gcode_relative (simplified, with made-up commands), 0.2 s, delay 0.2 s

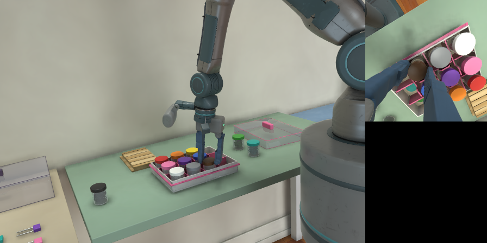R 456 189 61, 10 8 -99, 77 63 13, 39. Base. Camera -383 721 482, 84 -47 -28, -51 -85 -10

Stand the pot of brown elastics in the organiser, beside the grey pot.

G91 G1 X0.6 Y-0.4 Z-0.5 A0.0 B0.0 C-0.2 S53.0
